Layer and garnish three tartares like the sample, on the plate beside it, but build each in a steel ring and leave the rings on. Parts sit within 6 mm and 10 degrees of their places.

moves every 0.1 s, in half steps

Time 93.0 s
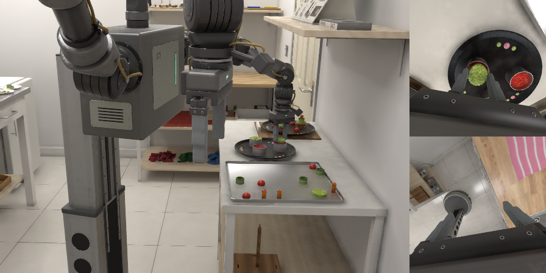C518 R505559412500600500475500403110e443482420 L587650699500600500414500449041e533551694

L502518500498500500519
hold
hold
hold
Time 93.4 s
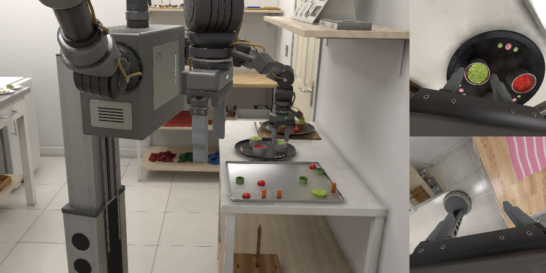C518 R505559412500600500475500403110e443482420 L587651699500600500414499449060e534552693

L500496500
L500480498
L501464490
L505464462
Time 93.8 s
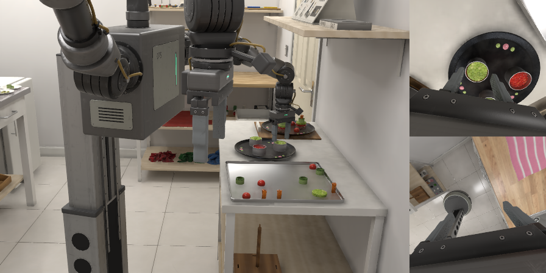C518 R505559412500600500475500403110e443482420 L588647698500600500414500448060e533551694

L509476431500498500503
L512492403500494500500
L516500387500492500500
L517504379500492500500
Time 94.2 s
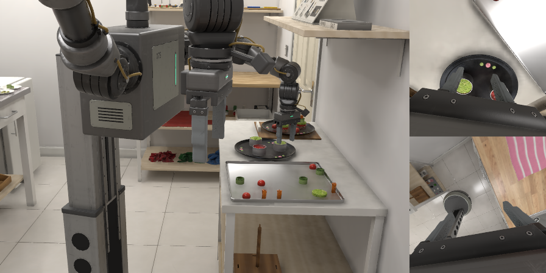C518 R504559412500600500474500403110e443482420 L590645682500600500416500446063e536550692

L515504381500492500500e543504465
L513506381500492500500e548500457
L515504381500494500500e546506453
L515504381500494500500e551512446
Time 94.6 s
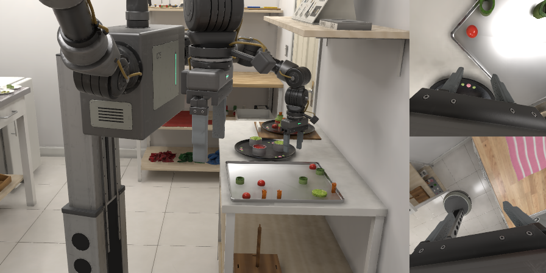C518 R505559412500600500474500403110e443481420 L593646656500600500419501441063e544551684

L514506383500492500500e550516442
L515506381498492500500e552510436
L515506379498492500500e551514430
L515506381500492500500e550514424
